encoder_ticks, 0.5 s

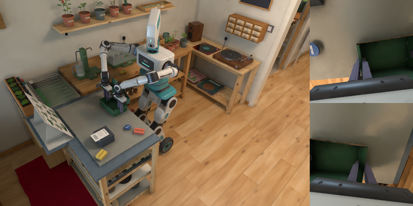R joints 109 21 -127 90 -72 64 58, 490 -131 50, 0 -4 -100, 2 -100 5, 20. L joints 107 14 -126 87 -69 61 64, 484 74 44, 0 1 -100, 3 -100 -1, 8. Torso joints 337. Base. Camera 1265 1284 1307, -54 -55 -63, -74 67 5
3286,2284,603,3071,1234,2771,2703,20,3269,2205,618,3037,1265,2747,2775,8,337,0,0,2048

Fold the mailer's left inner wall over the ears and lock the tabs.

3241,2276,614,3047,1198,2782,2716,12,3269,2203,617,3030,1265,2756,2769,0,336,0,0,2048
